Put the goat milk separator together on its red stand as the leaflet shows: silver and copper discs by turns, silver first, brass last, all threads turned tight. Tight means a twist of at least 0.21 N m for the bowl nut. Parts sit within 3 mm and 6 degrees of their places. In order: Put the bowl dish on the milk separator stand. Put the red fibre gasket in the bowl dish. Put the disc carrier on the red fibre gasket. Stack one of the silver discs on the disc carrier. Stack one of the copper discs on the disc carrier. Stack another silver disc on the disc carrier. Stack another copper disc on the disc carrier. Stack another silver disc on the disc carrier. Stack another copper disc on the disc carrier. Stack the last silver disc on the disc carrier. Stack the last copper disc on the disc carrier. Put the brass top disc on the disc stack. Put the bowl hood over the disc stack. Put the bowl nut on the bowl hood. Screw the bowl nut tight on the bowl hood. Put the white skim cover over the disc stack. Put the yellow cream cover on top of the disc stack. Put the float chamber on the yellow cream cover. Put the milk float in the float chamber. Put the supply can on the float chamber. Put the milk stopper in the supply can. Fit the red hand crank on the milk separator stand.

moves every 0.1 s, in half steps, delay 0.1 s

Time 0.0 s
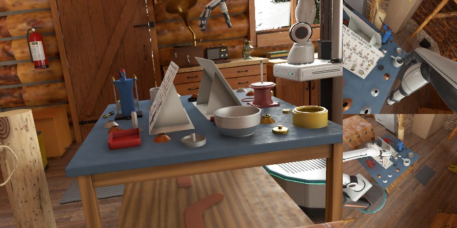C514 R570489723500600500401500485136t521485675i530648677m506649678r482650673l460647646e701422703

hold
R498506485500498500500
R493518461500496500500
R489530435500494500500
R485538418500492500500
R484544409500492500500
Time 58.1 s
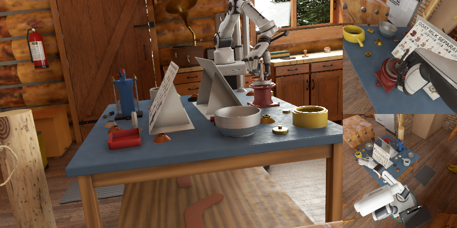C514 R612562636509598484417499445000t524555654i526576657m510562596r486559585l470558577e612458762

Rt500494500i499507500m500499505r500498504
Rt500497500m500498505r500499506l500499502
Rm499499505r500501504l500500502
Rm499500503r500500503l500500502
Rm500501503r500500503l501500502
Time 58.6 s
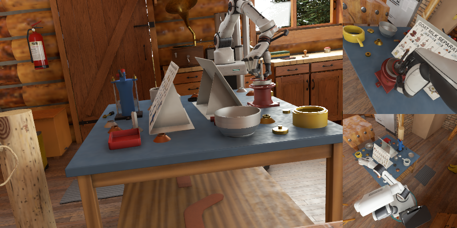C514 R612562636509598484417499445001t524550654i525584657m509561603r486558591l469556580e612458762

Rm500501502l501500502
Rl501500502
Rl500500502
R497496505l500499502
R486488508500502500500
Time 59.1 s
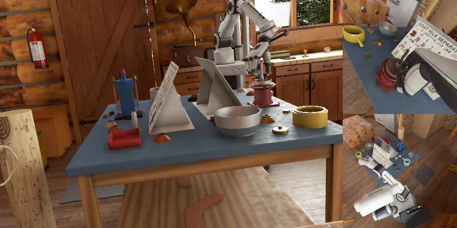C514 R612562636509598484417499445001t524550654i525584657m509562605r486557594l470556584e612458762

R469480515498504501500
R449484524497506503500
R436494530497508505500
R444512523497506505500
R466524511499504502500
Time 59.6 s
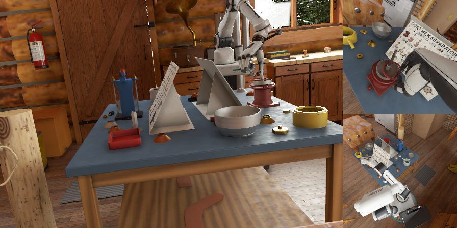C514 R602559641507598482414497449001t524550654i525584657m509562605r486557594l469555585e608453766

R491520496
R507508488
R514500484
R514494482
R512490482
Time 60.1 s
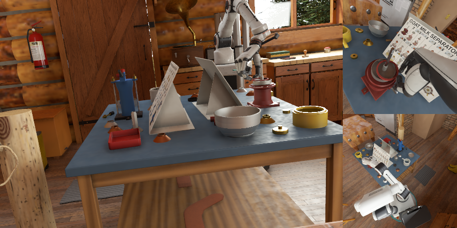C514 R600563639505598481413495450001t524550654i525584657m509562605r486557594l469555585e608456763

R511490487
R508490490i500499499
hold
R507494496i501495497
Ri501493496
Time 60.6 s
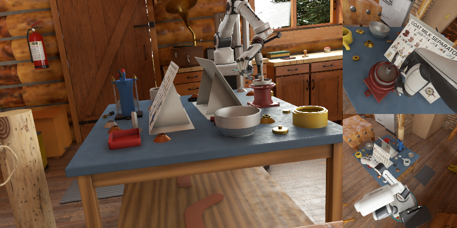C514 R600562636505598482413496451003t524550654i524588659m509562605r486557594l469555585e609458761

hold
R508492498498498501500i502491495
Ri502491495
Ri502490495
Ri502489495
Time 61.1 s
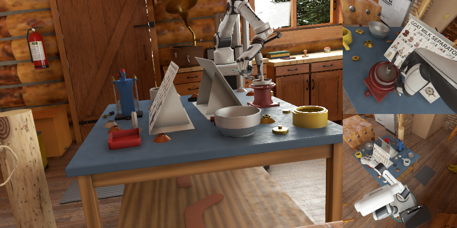C514 R600563636505598482413495452003t524550654i525588658m509562605r486557594l469555585e609458761

R508488498
R506468500i502488494
R503444505i502491495
R494422510i499503502
R494402508i499506503
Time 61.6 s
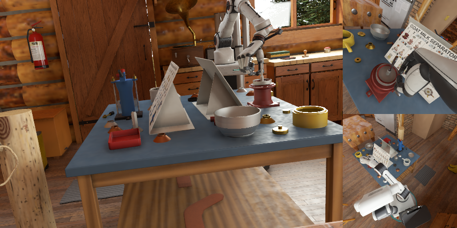C514 R601555636505598481413495450000t524550654i527577653m509562605r486557594l469555585e608454765

R497392505i499506503
R497392505
R497392505
R497394505
R499408502
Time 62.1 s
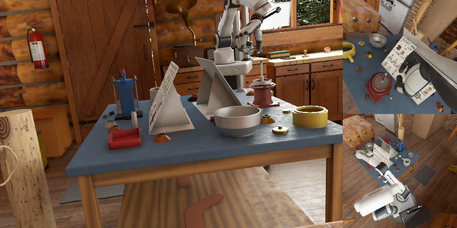C514 R600526637505598481413495450001t524550654i526583656m509562605r486557594l469555585e607446772

R499430502
R499460502
R499486502
hold
hold
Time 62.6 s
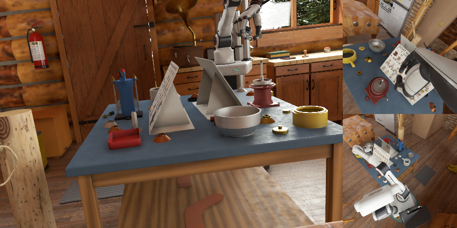C514 R601514637505598481413495450001t524550654i526584656m509562605r486557594l469555585e607446772

hold
Rt500495506i499505506m499500506
Rt500479518i498526520m499502528
Rt500460522i501547521m497531558
Rt500447513i504551510m497577561
Rt499460502i508533500m501572536
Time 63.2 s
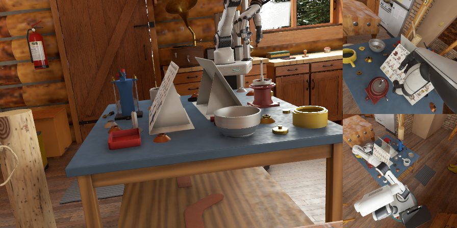C514 R601514637505598481413495450043t524527674i524614678m507568642r486557594l469555585e607446772

Rt498479497i507514498m503541509
Rt498492498i505504499m503520500
hold
hold
hold
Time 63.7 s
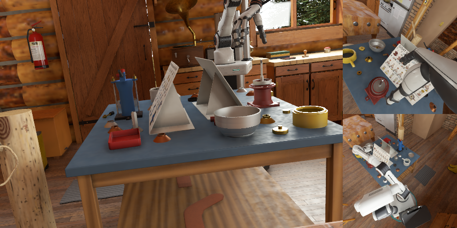C514 R601514637505598481413495450136t522485675i534648677m509649678r486557594l469555585e607446772

Rt500502501i500497501m500497500
R499496502t500507501i500492501m500492500
Rt500512501i500488501m500489500
Rt500513501i500490500m500489500
Ri500491500m500488500
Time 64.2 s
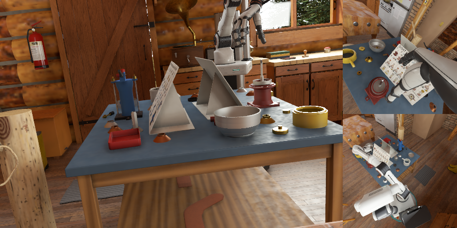C514 R600514637505598481413495450119t522496676i534635679m509637678r486557594l469555585e607446772

Ri500491499m500488500
Ri500491500m500488500
Rt499502498i500490500m500488500
Rt499508499i500488500m500488500
Rt500510500i500490500m500488500
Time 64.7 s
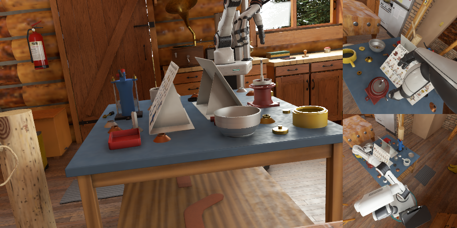C514 R601514637505598481413495450091t521505677i534618678m509617678r486557594l469555585e607446772

Rt500511500i500489500m500488500
Rt500511500i500488500m500488500
Rt500511500i500487500m500488500
Rt500511500i500487500m500489500
Rt500511500i500494500m500494500
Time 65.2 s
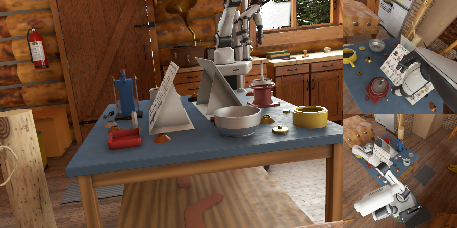C514 R600514637505598481413495450058t521521677i534600678m509599678r486557594l469555585e607446772

Rt500511500i500496500m500497500
Rt500512500
Rt500501499i500497499m500498499
Rt500504499i500496499m500497499r500500497l501501497
Rt500504500i500500499m500501500r499500500l501500500
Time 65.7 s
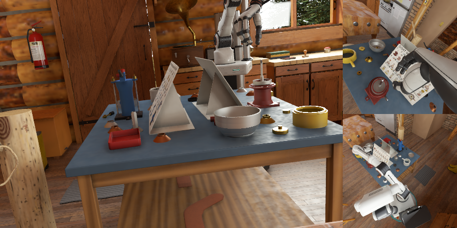C514 R600514637505598481413495450037t521534676i534593678m509593677r486557593l470556584e607446772

Rt500504500i500499500m500499500r500500499l501500500
Rt500505499i500499500r500501496l500500497
Rt500501500i500501500m500501500r500500501l500500501
Ri500502501
Rr500500503
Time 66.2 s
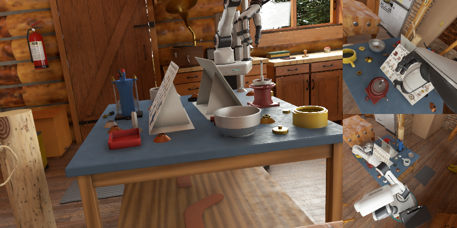C514 R600514637505598481413495450033t521539676i534593678m509594678r486557593l470555584e607446772

Ri500501500
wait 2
B500498501
B500494503
B499490506
B499486508
